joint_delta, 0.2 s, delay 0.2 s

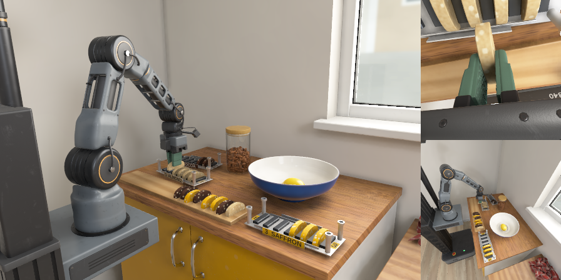R joints -13 14 120 -1 47 17, 428 84 983, -1 -1 -100, -6 -100 1, 13. Torso joints 518. Base. Camera -378 -805 1362, 73 64 -24, 65 -76 -3

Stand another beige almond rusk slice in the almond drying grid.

R438614351501535588498 B500500500
